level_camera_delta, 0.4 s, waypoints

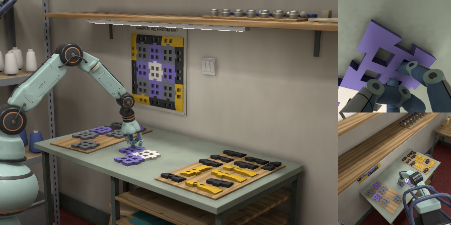R -171 732 2340, 15 98 12, 70 -19 69, 21, tips 0 29 102, 12 5 147, -12 4 147. Base. Camera 749, 0 23 97, 100 0 0

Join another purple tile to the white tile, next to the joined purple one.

R500500500500500500512t500499500i508505499m492505499 B500500500
